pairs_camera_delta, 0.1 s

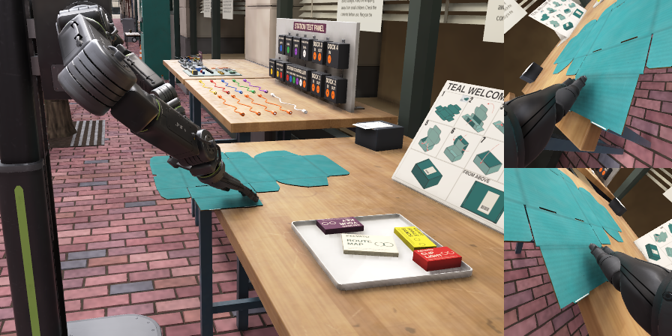R -64 103 1207, 0 95 30, 65 -22 73, 26, tips 47 87 62, 23 121 79, 4 131 83, -15 122 82, -33 100 75. L -205 -55 1725, 0 96 29, -93 -10 34, 26, tips 47 -87 63, 23 -121 79, 4 -130 83, -15 -122 81, -33 -104 71. Base. Camera 1236, 1 -96 -29

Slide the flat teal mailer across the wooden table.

R: position x=+8 y=+2 z=+3 rotation rx=-0.9 ry=-0.6 rz=+0.3 grip=-3 thumb thumb_x=+0 thumb_y=+0 thumb_z=+1 index index_x=+0 index_y=-2 index_z=+2 middle middle_x=-1 middle_y=-5 middle_z=+6 ring ring_x=+1 ring_y=+0 ring_z=+0 little little_x=-1 little_y=+3 little_z=-3 | L: position x=+8 y=+1 z=+2 rotation rx=+0.3 ry=-0.3 rz=+0.8 grip=-2 thumb thumb_x=+0 thumb_y=+0 thumb_z=+0 index index_x=+0 index_y=+0 index_z=+2 middle middle_x=+0 middle_y=+4 middle_z=+4 ring ring_x=+0 ring_y=+1 ring_z=+0 little little_x=+0 little_y=+1 little_z=+1 | base forward=+0 left=+0 turn_left=+0.0
